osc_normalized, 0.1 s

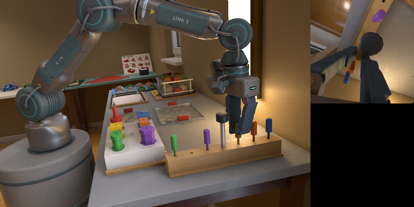R 563 -419 86, -1 1 -100, 0 100 1, 15. Base. Camera 197 -886 336, 28 92 -26, 94 -32 -11

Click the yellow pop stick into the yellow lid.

[0.000, 0.000, 0.000, 0.000, 0.000, 0.000, 0.99, 0.000, 0.000, 0.000]
